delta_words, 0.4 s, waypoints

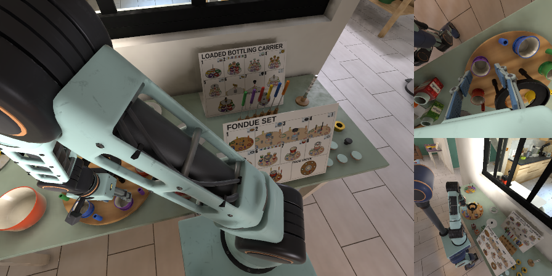R -309 654 202, -1 99 12, -100 -1 -1, 65. Base. Camera 750, 0 83 56, 100 0 0

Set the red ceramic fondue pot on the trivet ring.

R left 156 up 24 near 10 tipnear 4 ccw 4 tipleft 3 close 30 B500500500
